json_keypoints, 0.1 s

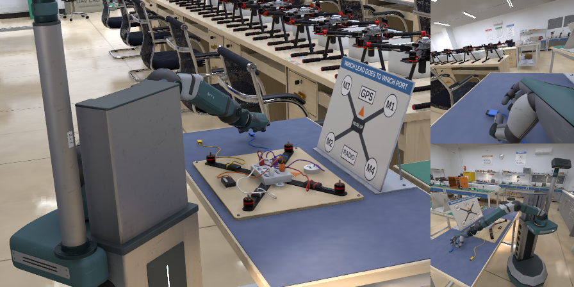R 132 -838 25, 55 -51 -66, -67 -74 3, 12, tips 17 27 106, 18 66 108, 6 44 74. Base. Camera -1088 1084 705, 55 -78 -30, -82 -57 -6
{"arm": {"points": [66.0, -776.2, 104.4, 142.5, -825.6, 24.5, 120.8, -849.8, 25.3], "thumb": [17.5, 27.5, 106.4], "index": [17.8, 66.4, 108.0], "middle": [6.1, 43.6, 74.5]}, "base": [0.0, 0.0, 0.000]}

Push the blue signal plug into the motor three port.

{"arm": {"points": [74.8, -782.0, 96.0, 151.9, -830.4, 16.2, 130.7, -854.8, 17.1], "thumb": [17.4, 27.3, 106.4], "index": [17.7, 65.5, 107.9], "middle": [6.1, 44.4, 74.0]}}
